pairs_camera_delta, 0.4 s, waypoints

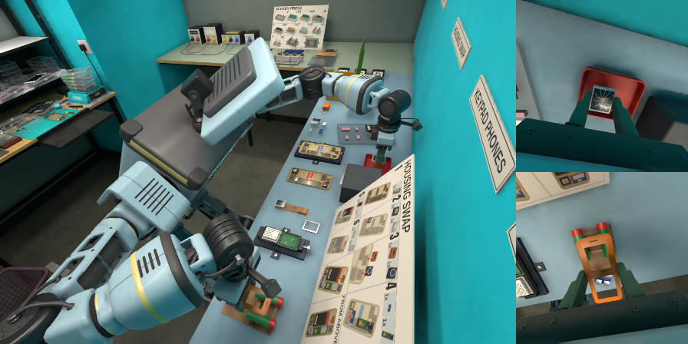R -29 273 578, 11 74 66, -40 64 -65, 49. L 437 -54 927, 10 74 67, -39 65 -65, 35. Base. Camera 672, -10 -74 -67

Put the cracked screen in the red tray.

R: grip=-10 | L: position x=-1 y=+20 z=+8 grip=-4 | base forward=+0 left=+0 turn_left=+0.0
